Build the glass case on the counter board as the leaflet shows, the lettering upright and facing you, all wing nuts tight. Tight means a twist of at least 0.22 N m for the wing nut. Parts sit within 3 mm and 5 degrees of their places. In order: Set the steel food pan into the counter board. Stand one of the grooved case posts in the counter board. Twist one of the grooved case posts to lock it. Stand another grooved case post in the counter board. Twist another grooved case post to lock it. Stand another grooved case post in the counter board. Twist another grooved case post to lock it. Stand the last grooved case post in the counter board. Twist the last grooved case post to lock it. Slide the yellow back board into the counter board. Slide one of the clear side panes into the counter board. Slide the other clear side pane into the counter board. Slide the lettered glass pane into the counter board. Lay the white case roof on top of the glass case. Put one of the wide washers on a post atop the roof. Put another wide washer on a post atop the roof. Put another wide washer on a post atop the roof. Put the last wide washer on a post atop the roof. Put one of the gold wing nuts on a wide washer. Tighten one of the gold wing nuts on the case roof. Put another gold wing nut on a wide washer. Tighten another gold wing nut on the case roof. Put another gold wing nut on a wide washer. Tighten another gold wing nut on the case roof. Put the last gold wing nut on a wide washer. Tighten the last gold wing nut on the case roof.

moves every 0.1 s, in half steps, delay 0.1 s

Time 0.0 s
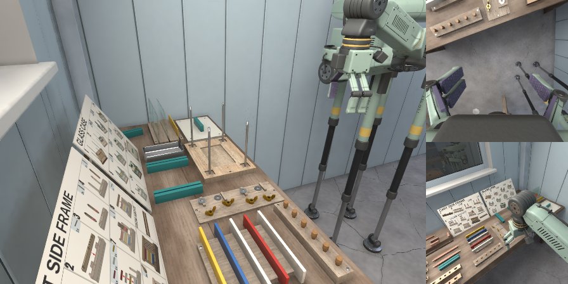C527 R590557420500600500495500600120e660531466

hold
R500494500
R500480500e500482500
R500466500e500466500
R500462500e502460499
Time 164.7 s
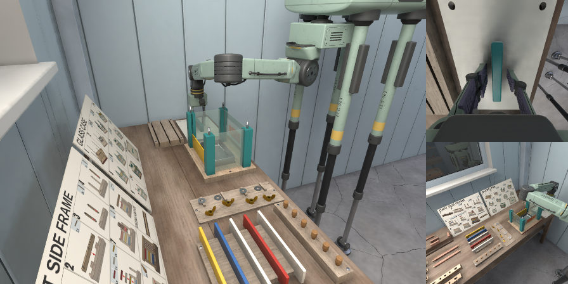C527 R482622548500600500594500535040e514541466

hold
R500498500500500500460
hold
hold
hold
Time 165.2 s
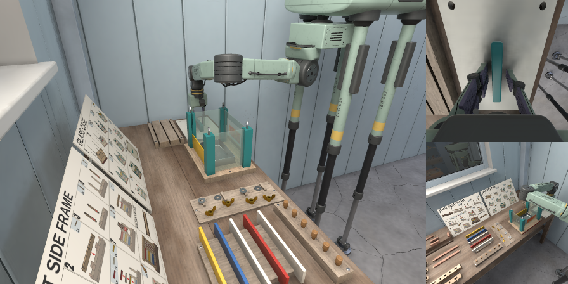C527 R482622548500600500594500535033e514541466

hold
hold
hold
hold
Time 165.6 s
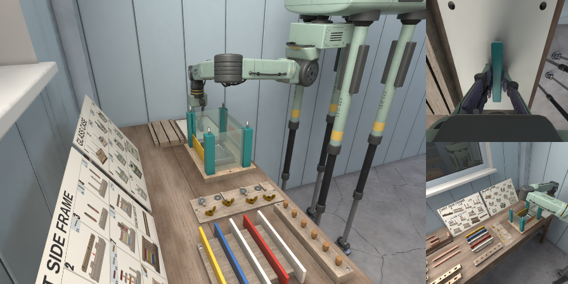C527 R482622548500600500594500535018e514541466

hold
hold
R500480500
R500456500
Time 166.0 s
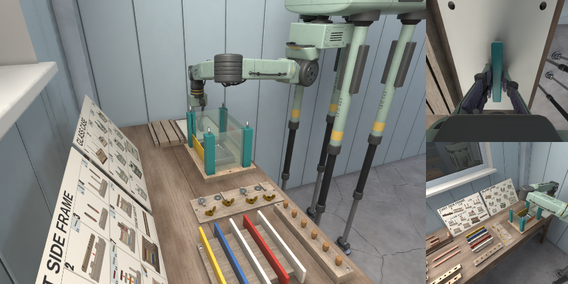C527 R482622548500600500594500535017e514541466

R498422501e510460497
R500398500e514448496
R500388500e517444497
R500390500e516448500
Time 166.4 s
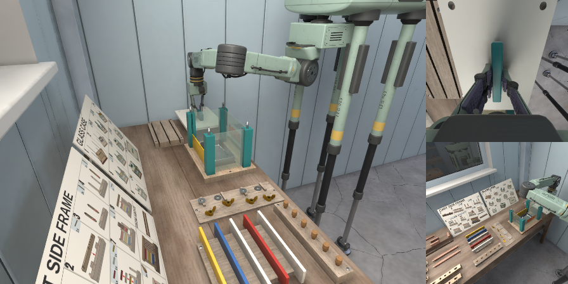C527 R482605548500600500594500535017e516534465

R499392498e516450500
R502394496e518452499
R505402488e518468492
R508418477500500500500e513498483
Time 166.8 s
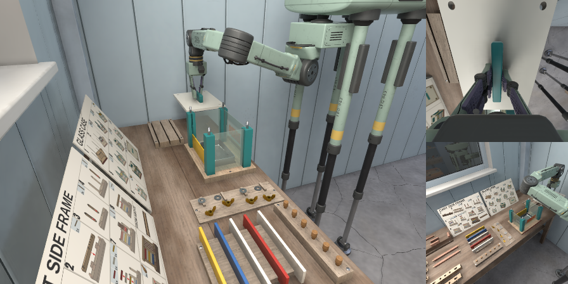C527 R483583547500600500594500535017e519523465

R508430463
R512444449
R518458432
R525472416
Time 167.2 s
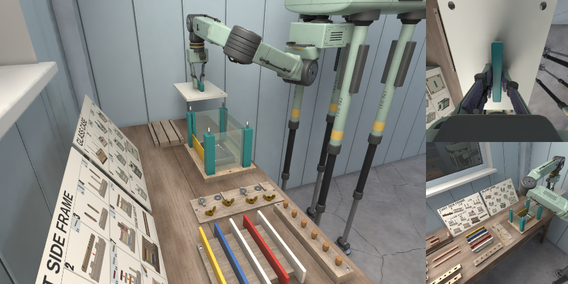C527 R485569539500600500594500535017e524522460

R527488403e569504432
R528496398e583496431
R531498394e586504434
R532498396e585516439
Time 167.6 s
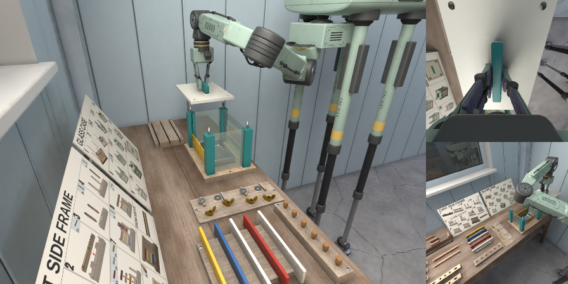C527 R491567519500600500594500534017e538523446

R531500394e583524444
R530498397e581524453
R529498395e590512459
R531498394e596502467
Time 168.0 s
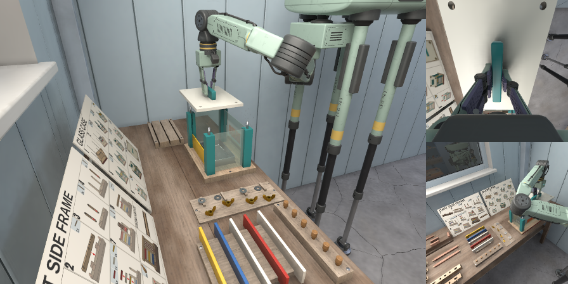C527 R498567497500600500594500534017e556527434

R530498397e601484478
R528500405e589490485
R518514432e558504489
R509524464
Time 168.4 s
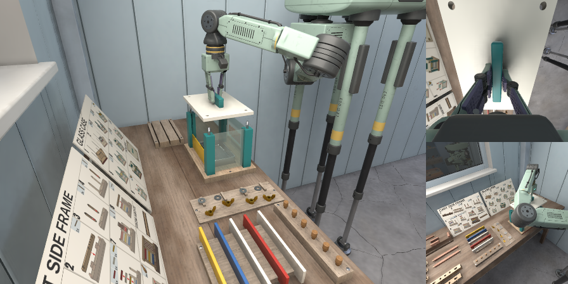C527 R504568476500600500594500535017e577527429

R502520492
hold
hold
hold
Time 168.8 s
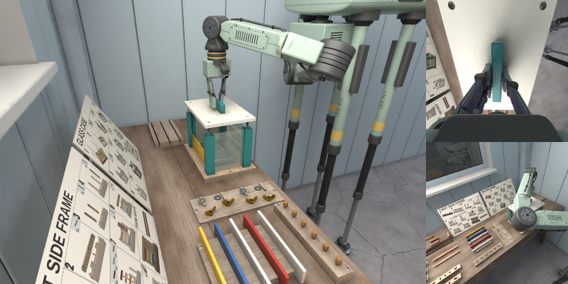C527 R505571474500600500594500535017e580529428

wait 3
R500500500
R501504497
R501508497
R500508500
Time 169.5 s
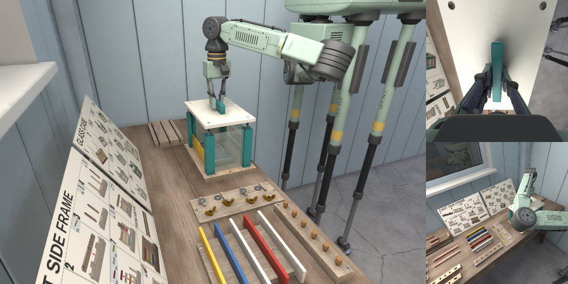C527 R505572474500600500594500535017e580529428

R501508502
R500510500
R500510500
R500508500
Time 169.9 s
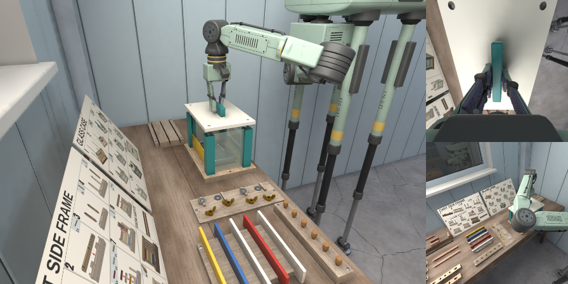C527 R505575473500600500594500535017e580531427

R500508500
R500510500
R500510500
R500508500
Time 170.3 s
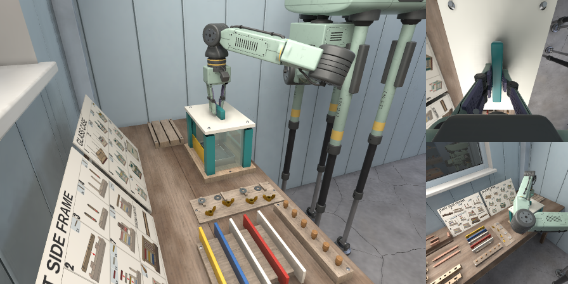C527 R505577473500600500594500535017e580532427

R500508500
R500508500
R500506500
hold
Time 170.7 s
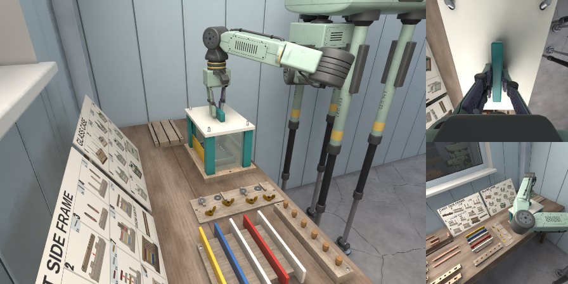C527 R504579473500600500594500535017e580534427

hold
R501504502500500500515
R501504502500500500514
hold
hold
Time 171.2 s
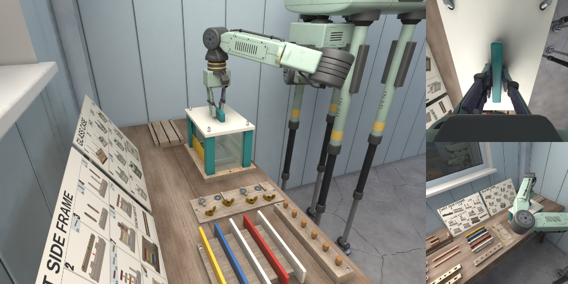C527 R505580474500600500594500535022e580534427

hold
hold
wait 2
R502478499e500484504
R500458496e503474505
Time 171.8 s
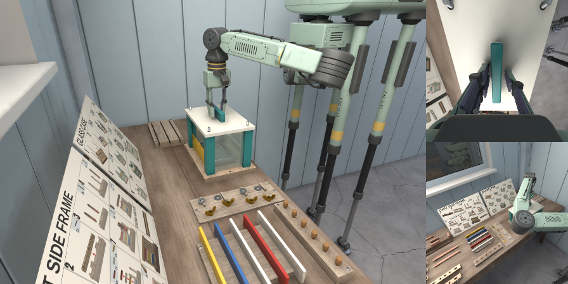C527 R505580474500600500594500535032e580534427

R494446474e507474505
R489452449e512480505
R483466420e527468507
R482482402e526476505
